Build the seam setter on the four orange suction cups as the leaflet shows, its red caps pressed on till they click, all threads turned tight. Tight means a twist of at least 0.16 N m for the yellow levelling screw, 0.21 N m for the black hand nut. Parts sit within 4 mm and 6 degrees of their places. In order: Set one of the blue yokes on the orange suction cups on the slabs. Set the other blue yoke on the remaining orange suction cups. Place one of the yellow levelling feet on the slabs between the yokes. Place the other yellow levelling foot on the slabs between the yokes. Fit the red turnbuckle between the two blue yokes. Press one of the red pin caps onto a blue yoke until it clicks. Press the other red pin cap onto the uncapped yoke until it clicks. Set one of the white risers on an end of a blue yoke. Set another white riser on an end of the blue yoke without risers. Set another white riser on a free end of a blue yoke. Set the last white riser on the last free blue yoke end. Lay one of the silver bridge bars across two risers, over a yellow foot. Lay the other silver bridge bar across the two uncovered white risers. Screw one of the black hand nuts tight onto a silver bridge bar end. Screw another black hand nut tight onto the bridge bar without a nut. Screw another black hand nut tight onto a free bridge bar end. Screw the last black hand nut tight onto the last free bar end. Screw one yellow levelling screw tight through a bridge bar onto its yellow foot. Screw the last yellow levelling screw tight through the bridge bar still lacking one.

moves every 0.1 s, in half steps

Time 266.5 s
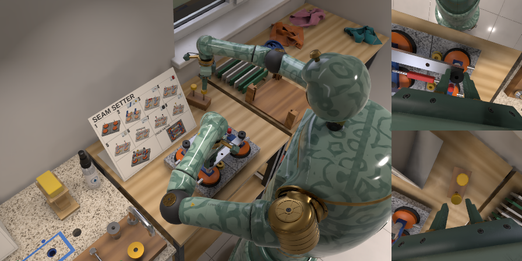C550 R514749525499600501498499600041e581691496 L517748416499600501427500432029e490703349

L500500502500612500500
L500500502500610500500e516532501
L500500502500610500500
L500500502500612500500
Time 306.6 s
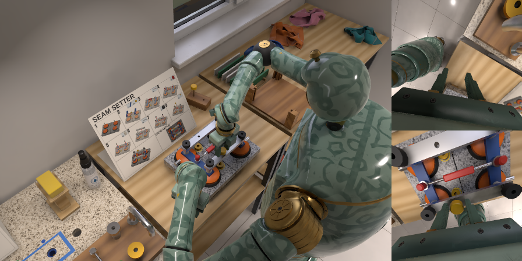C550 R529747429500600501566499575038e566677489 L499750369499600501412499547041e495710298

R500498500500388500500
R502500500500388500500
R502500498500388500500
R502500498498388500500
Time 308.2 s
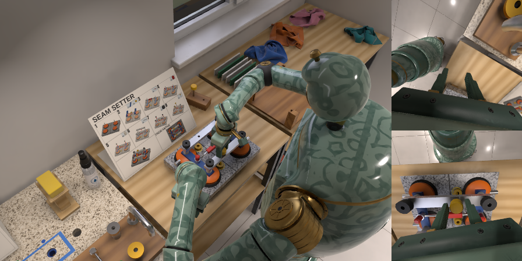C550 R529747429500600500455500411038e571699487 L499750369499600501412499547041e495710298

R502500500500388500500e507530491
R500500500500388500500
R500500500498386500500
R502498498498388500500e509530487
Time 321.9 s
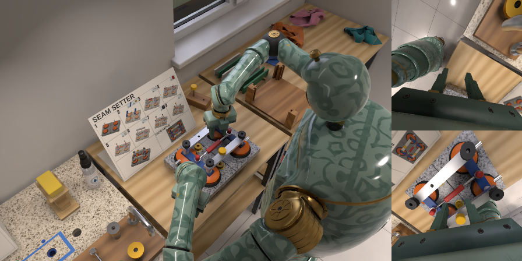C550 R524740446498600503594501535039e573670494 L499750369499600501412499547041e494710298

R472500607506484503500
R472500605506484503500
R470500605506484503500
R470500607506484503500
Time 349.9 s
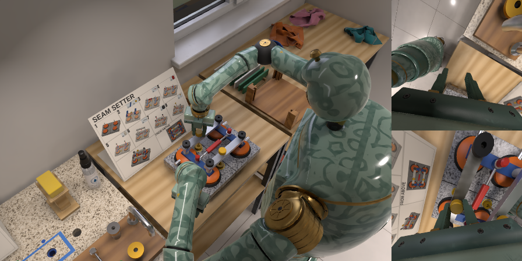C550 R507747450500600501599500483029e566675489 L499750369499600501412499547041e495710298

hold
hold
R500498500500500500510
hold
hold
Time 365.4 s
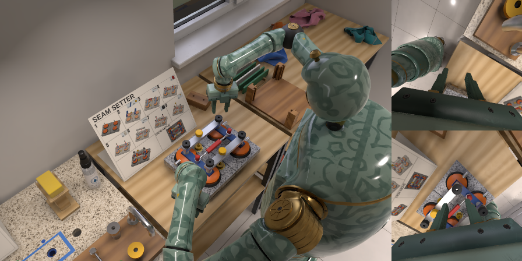C550 R529730468499600500597501522040e590668503 L499750369499600501412499547041e495710298

R569496554502466500500
R563498552502468498500
R550498542500474498500
R535498527500482498500
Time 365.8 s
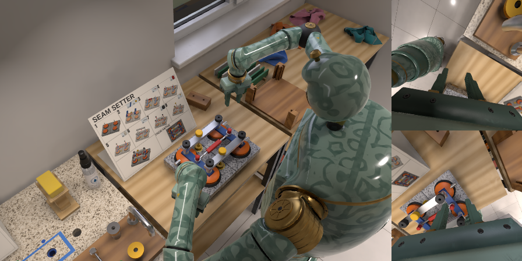C550 R542730478499600500590501543040e607669507 L499750369499600501412499547041e495710298

R517498512
R506500503500498500500
hold
hold
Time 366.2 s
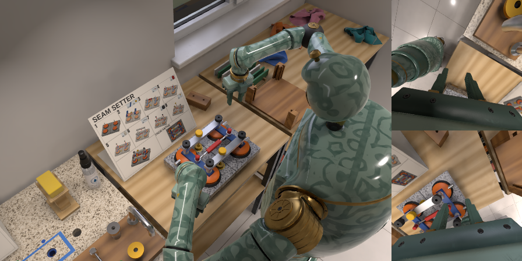C550 R543730479499600500589501545040e610670507 L499750369499600501412499547041e495710298

hold
hold
hold
hold
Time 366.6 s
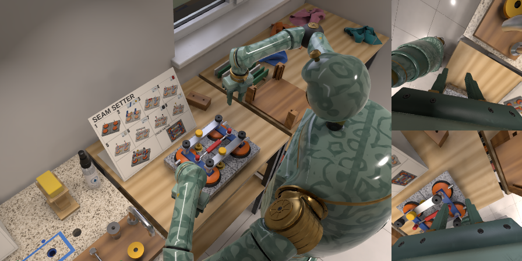C550 R543730479499600500589500545040e610670507 L499750369499600501412499547041e495710298

hold
hold
hold
hold
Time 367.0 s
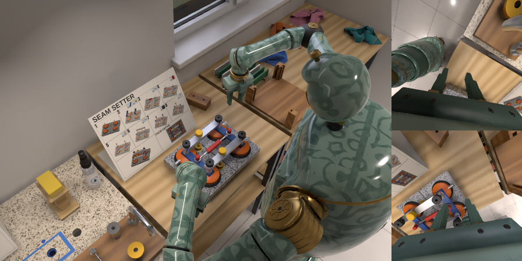C550 R543730479499600500589500545040e610670507 L499750369499600501412499547041e495710298

done
